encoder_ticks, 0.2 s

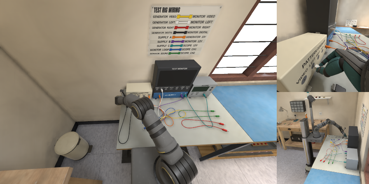R joints -29 60 7 72 110 -65 2, 606 164 55, 68 -2 -73, -3 -100 0, 0, tips 14 31 104, 13 48 106, 6 37 53. Torso joints 563. Base. Head -3 45. Camera 19 155 718, 71 -4 -71, -5 -100 0
1715,2733,2122,2866,3294,1303,2068,0,14,31,104,13,48,106,6,37,53,563,0,0,2048,2014,2559

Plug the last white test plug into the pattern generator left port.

1718,2747,2123,2840,3294,1305,2055,0,20,66,84,23,11,80,6,37,54,563,0,0,2048,2012,2559
